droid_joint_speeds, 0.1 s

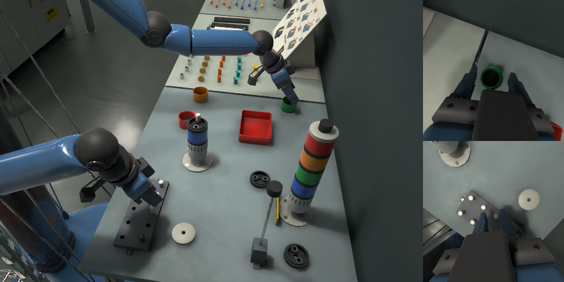R joints -8 -18 126 13 -90 -33, 375 -125 895, 27 26 -93, 68 -73 -1, 28. L joints 13 36 51 6 -51 -10, 754 354 886, 59 5 -81, 9 -100 0, 68. Torso joints 729. Base. Camera 544 -560 1503, -5 72 -69, 100 9 2

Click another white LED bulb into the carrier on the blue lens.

[-0.02, -0.02, 0.00, -0.06, 0.00, 0.03, 0.70, 0.00, -0.01, 0.02, 0.00, -0.01, 0.00, 0.28, 0.000, 0.000, 0.000, 0.00]
